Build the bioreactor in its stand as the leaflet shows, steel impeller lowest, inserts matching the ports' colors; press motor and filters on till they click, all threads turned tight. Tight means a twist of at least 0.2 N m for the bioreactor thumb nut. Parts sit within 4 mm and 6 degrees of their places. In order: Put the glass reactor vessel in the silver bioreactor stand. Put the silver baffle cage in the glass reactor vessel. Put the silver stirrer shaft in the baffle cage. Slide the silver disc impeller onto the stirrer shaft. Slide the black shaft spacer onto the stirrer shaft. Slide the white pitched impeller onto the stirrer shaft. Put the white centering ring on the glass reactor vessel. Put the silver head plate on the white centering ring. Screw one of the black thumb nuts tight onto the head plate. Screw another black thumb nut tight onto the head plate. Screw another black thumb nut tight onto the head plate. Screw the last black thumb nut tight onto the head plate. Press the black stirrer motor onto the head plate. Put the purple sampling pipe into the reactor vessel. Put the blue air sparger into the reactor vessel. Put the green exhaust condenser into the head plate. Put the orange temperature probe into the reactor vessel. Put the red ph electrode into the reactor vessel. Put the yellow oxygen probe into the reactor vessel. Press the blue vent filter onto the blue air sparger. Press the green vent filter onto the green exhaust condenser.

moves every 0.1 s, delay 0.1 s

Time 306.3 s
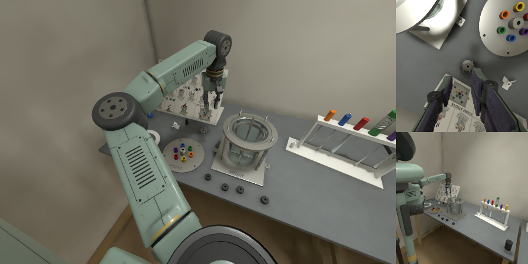C544 R516593388499600509402501479030e458555319 E522545

R489541515497483499500
R494538509497485499500
R497533505497488498500
R499523502499492499500
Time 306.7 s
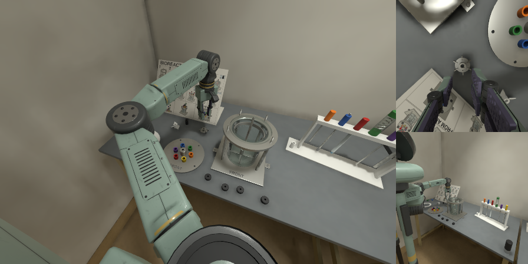C544 R510612397499600502412500452030e460564322 E522545

R500514500500496499500
R500507499500498500500
hold
hold
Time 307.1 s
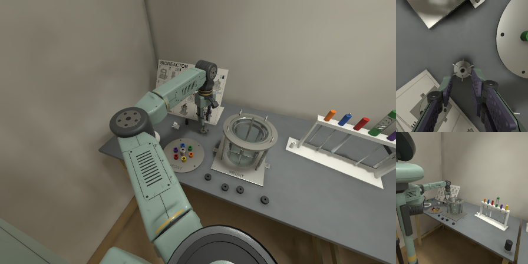C544 R509619397501600500417500445030e459568322 E522545

R500503500
R500508500
R500516500
R500522500
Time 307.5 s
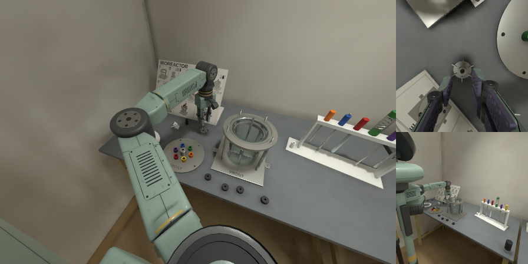C544 R509621397500600500416500445030e459568322 E522545

R499523500
R499519500500499500500
R500514500
R500510500
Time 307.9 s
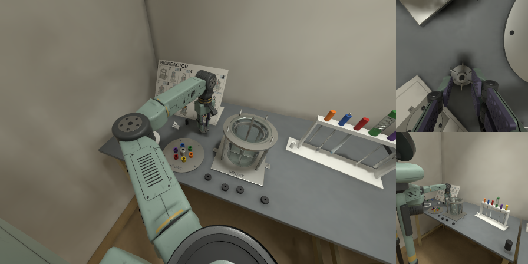C544 R509630397500600500417500445030e458573322 E522545

R500505500
hold
R500500500500500500470
hold
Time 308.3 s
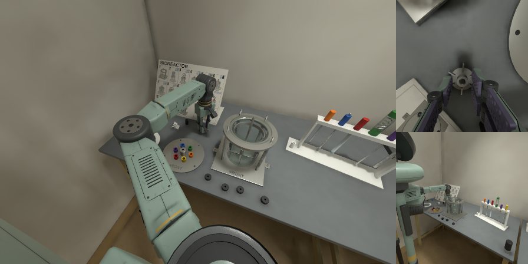C544 R509633397500600500417500444030e458574322 E522545

hold
hold
hold
hold
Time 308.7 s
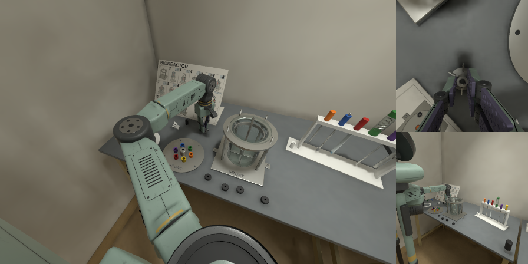C544 R509633397500600500417500444017e458574322 E522545

hold
hold
hold
hold
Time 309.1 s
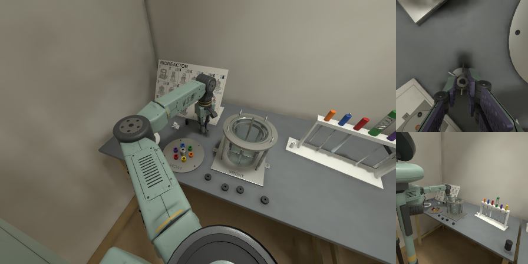C544 R509633397500600500417500444016e458574322 E522545

R500494500
R500487500
R500476500500498500500
R501465499500495500500
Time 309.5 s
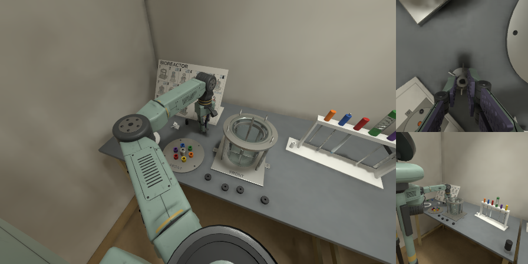C544 R509630397500600500417500444016e458573322 E522545

R502455498500492500500
R504449495500491500500
R508450492500491500500
R511452489500491500500
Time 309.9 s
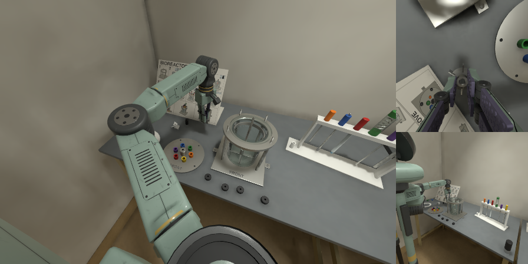C544 R510612396500600500423501436016e459563322 E522545

R515455484499491500500
R519457480499491500500
R523460476500491500500
R526463472500490500500
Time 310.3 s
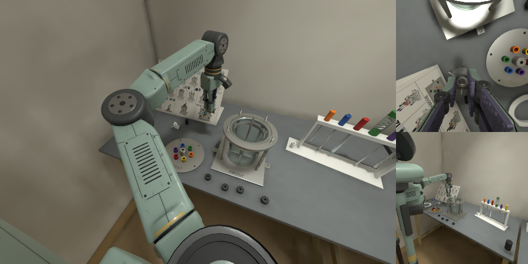C544 R516592389500600500433500426016e462553320 E522545

R529467469499490500500
R530472468499491500500
R533474466499491500500
R533477465499490500500
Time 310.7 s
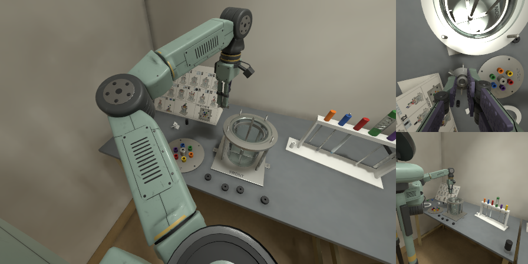C544 R529577376500600501444500417016e465543318 E522545

R534479464500490500500
R532482466500491499500
R529488470499492499500
R523496476499494500500
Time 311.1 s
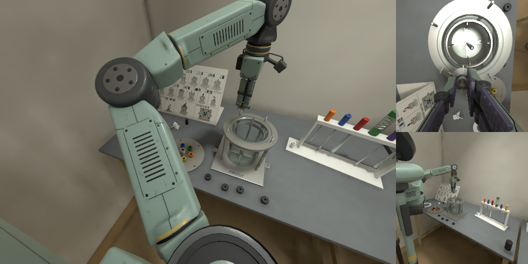C544 R543568361500600501457501410016e470535317 E522545

R515504485499496500500
R507507492500497499500
R502505498
R500501500
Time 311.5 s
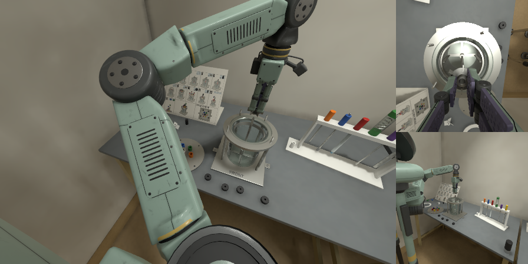C544 R550568354500600500464500407016e472533317 E522545

hold
hold
R500503500
R501507500
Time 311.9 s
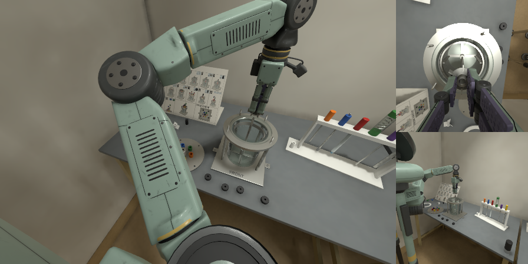C544 R550569354500600500464501407016e472534317 E522545

R501509500499500501500
R501510500
R500511500500500500500
R500513500
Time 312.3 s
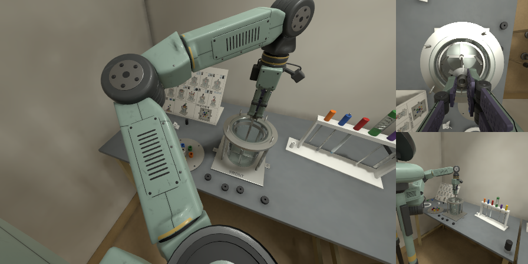C544 R551573353500600500464499407016e472535318 E522545

R500520500
R500529500
R500536500
R499541500
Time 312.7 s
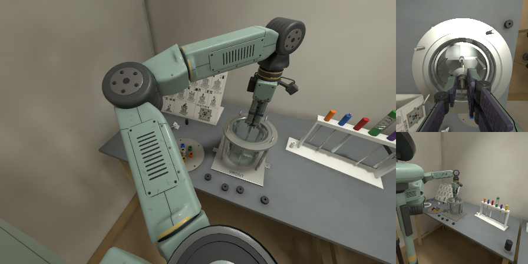C544 R551583353500600500464500407016e470539319 E522545

R500540500
R500533500
R500523500
R500513500
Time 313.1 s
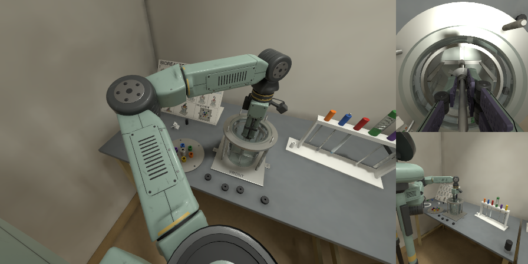C544 R551599353500600500464499407016e467546321 E522545

R500506500
hold
hold
R500500500500500500514
hold
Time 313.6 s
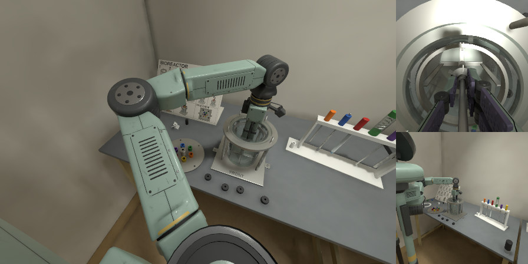C544 R551602354500600500464500407016e467548321 E522545

hold
hold
hold
hold
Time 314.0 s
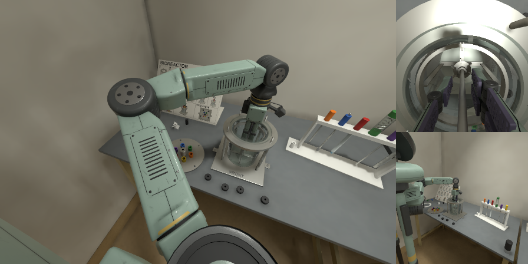C544 R551602354500600500464500407030e467548321 E522545

R500499500
R500494500
R500488500
R500478500
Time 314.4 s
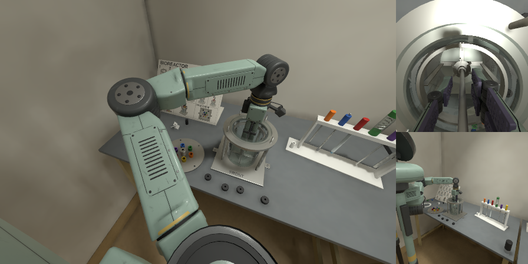C544 R551601354500600500464500407030e467547321 E522545

R500468500
R500458500
R500453500
R500459500
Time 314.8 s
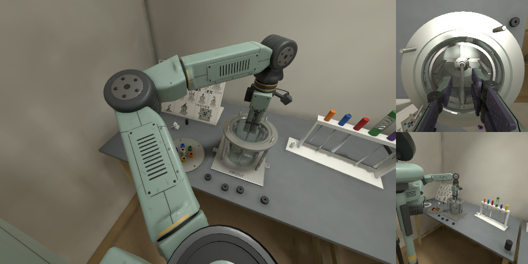C544 R551590354500600500464500407030e468542320 E522545

R499467501
R493478506500499500500
R487489511500498500500
R478500519500497500500
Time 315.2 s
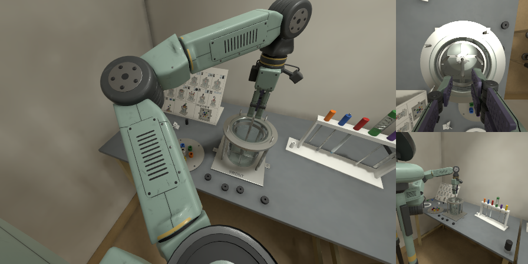C544 R550573355500600500464500407030e471536318 E522545

R471508526500496500500
R466515530500496500500
R463520531500495501500
R464521531500495500500
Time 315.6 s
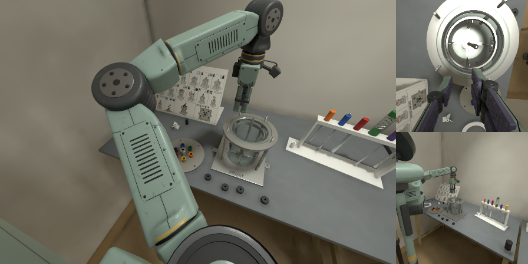C544 R538575365500600500469500405030e466539317 E522545

R464523532500496500500
R465523531501496500500
R465523531501495501500
R465522530501495501500
